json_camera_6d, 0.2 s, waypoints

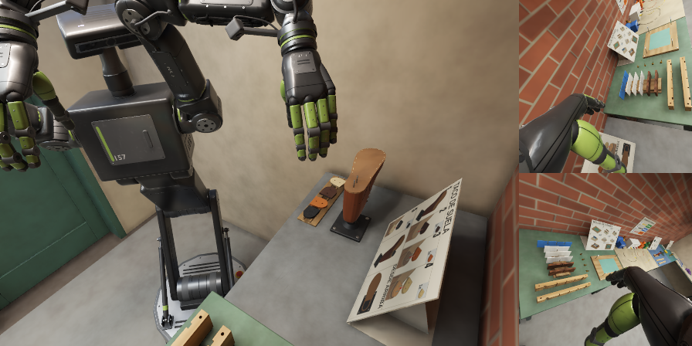R -322 -51 424, 10 81 58, 9 57 -81, 96, tips 15 -12 123, 21 106 124, 4 106 125, -13 107 122, -28 104 102. L 69 -65 489, 10 81 58, -9 -57 81, 96, tips 15 12 123, 21 -106 124, 4 -106 125, -13 -107 122, -28 -104 102. Base. Camera 781, -10 -81 -58
{"right": {"position": [-0.322, -0.051, 0.424], "rotation": [0.991, -0.134, 0.018, 0.093, 0.575, -0.813], "gripper": 0.096, "thumb": [0.015, -0.012, 0.123], "index": [0.021, 0.106, 0.124], "middle": [0.004, 0.106, 0.125], "ring": [-0.013, 0.107, 0.122], "little": [-0.028, 0.104, 0.102]}, "left": {"position": [0.069, -0.065, 0.489], "rotation": [-0.991, 0.134, -0.017, -0.091, -0.575, 0.813], "gripper": 0.096, "thumb": [0.015, 0.012, 0.123], "index": [0.021, -0.106, 0.124], "middle": [0.004, -0.106, 0.125], "ring": [-0.013, -0.107, 0.122], "little": [-0.028, -0.104, 0.102]}, "base": [0.000, 0.000, 0.000]}

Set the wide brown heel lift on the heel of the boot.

{"right": {"position": [-0.318, -0.053, 0.426], "rotation": [0.991, -0.131, 0.021, 0.093, 0.574, -0.814], "gripper": 0.096, "thumb": [0.015, -0.012, 0.123], "index": [0.021, 0.106, 0.124], "middle": [0.004, 0.106, 0.125], "ring": [-0.013, 0.107, 0.122], "little": [-0.028, 0.104, 0.102]}, "left": {"position": [0.073, -0.067, 0.492], "rotation": [-0.991, 0.131, -0.019, -0.091, -0.573, 0.815], "gripper": 0.096, "thumb": [0.015, 0.012, 0.123], "index": [0.021, -0.106, 0.124], "middle": [0.004, -0.106, 0.125], "ring": [-0.013, -0.107, 0.122], "little": [-0.028, -0.104, 0.102]}, "base": [-0.001, 0.000, 0.002]}
